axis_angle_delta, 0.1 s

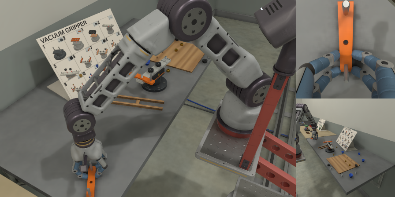R 668 462 15, 0 0 -100, 81 58 1, 20, tips 19 -17 147, 18 19 147, -18 18 147, -18 -18 147. Base. Camera 270 809 750, 36 -67 -65, -88 -47 0

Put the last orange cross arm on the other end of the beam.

position: 0.0 0.0 0.0; gripper: 0.4; thumb: 0.0 1.1 -0.4; index: 0.0 -1.2 -0.5; middle: 0.0 -1.5 -0.6; ring: 0.0 1.5 -0.5
base: 0.0 0.0 0.0
